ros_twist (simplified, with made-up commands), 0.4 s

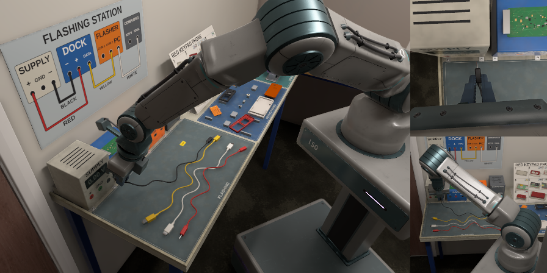R 649 -228 69, 21 -24 -95, -76 -65 0, 9. Base. Camera 716 328 666, -37 -67 -64, -90 44 5

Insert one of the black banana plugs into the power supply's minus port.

twist: {linear: {x: 0.008, y: -0.014, z: -0.049}, angular: {x: -0.01, y: -0.02, z: -0.09}}
gripper: {position: 0.000}
cmd_vel: {linear: {x: 0.000, y: 0.000}, angular: {z: 0.000}}
